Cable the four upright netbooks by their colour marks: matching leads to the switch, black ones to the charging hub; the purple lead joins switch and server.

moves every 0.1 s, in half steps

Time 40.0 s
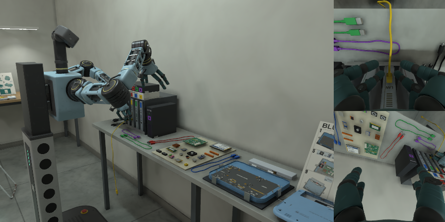C514 R483549590528585545415500552112t519434631i519566631m481566631r481434631e447546507 L429623679519597514439500579037t519526611i519474611m481482631r481518631e359537707

hold
hold
hold
hold
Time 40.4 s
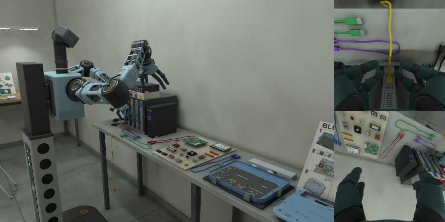C514 R483549590528585545415500552112t519434631i519566631m481566631r481434631e447546507 L429623679519597514439500579037t519526611i519474611m481482631r481518631e359537707

hold
hold
hold
hold
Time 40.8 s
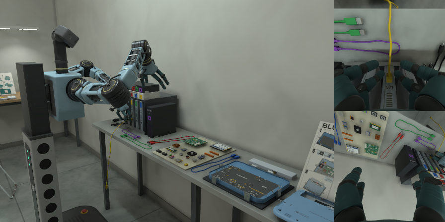C514 R483549590528585545415500552112t519434631i519566631m481566631r481434631e447546507 L429623679519597514439500579037t519526611i519474611m481482631r481518631e359537707

hold
hold
hold
hold
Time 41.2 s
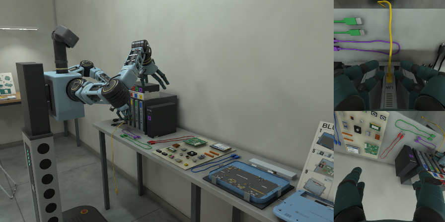C514 R483549590528585545415500552112t519434631i519566631m481566631r481434631e447546507 L429623679519597514439500579037t519526611i519474611m481482631r481518631e359537707

hold
hold
hold
hold
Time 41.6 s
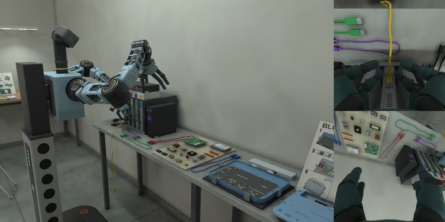C514 R483549590528585545415500552112t519434631i519566631m481566631r481434631e447546507 L429623679519597514439500579037t519526611i519474611m481482631r481518631e359537707

hold
hold
hold
hold
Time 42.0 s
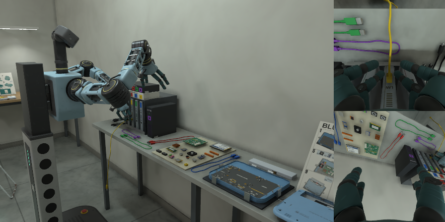C514 R483549590528585545415500552112t519434631i519566631m481566631r481434631e447546507 L429623679519597514439500579037t519526611i519474611m481482631r481518631e359537707

hold
hold
hold
hold
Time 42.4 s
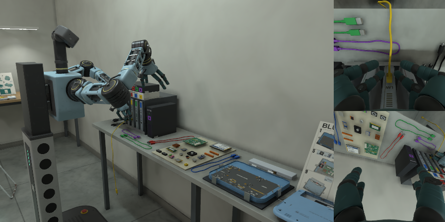C514 R483549590528585545415500552112t519434631i519566631m481566631r481434631e447546507 L429623679519597514439500579037t519526611i519474611m481482631r481518631e359537707

hold
hold
hold
hold
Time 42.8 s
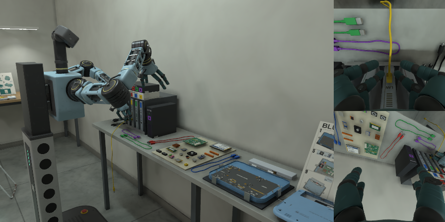C514 R483549590528585545415500552112t519434631i519566631m481566631r481434631e447546507 L429623679519597514439500579037t519526611i519474611m481482631r481518631e359537707

hold
hold
hold
hold
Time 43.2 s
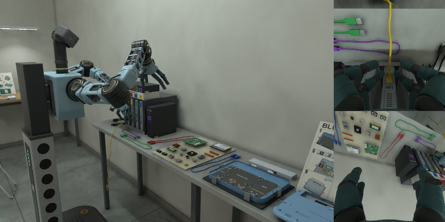C514 R483549590528585545415500552112t519434631i519566631m481566631r481434631e447546507 L429623679519597514439500579037t519526611i519474611m481482631r481518631e359537707

hold
hold
hold
L496494498
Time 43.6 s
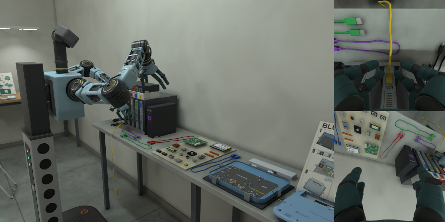C514 R483549590528585545415500552112t519434631i519566631m481566631r481434631e447546507 L429623679519597514439500579037t519526611i519474611m481482631r481518631e359537707

L489476493
L482454485500496500500
L481442472503480501500
L486444457504462502500
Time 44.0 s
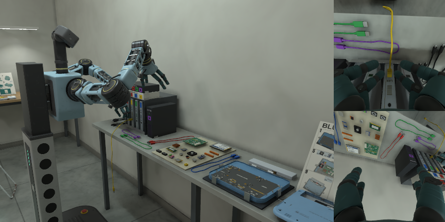C514 R483548591528585545415500552112t519434631i519566631m481566631r481434631e447546507 L426616676518597516434500575037t519526611i519474611m481482631r481518631e358534707

L498464445507444503500e551472458
L509488437508436502500e573482442
L517510434508430502500e584496434
L518522433509430499500
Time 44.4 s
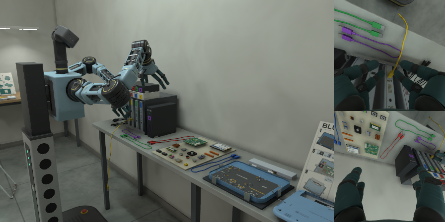C514 R483549590528585545415500552112t519434631i519566631m481566631r481434631e447546507 L428614666508596525411495546037t519526611i519474611m481482631r481518631e368530699

L518526436506428499500
L517528439505428497500
L515528444504428495500
L514526450503430493500
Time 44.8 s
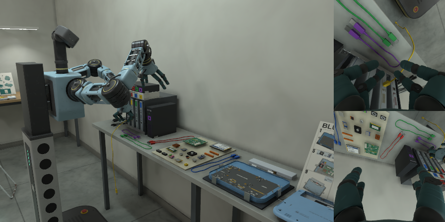C514 R483548590528585545415500552112t519434631i519566631m481566631r481434631e447546507 L431619656497595530400496506037t519526611i519474611m481482631r481518631e380534688

L513522455500430493500e536524455
L511518461498430492500e528520462
L512514469496430493500e522520471
L512514477495430491500e515522482
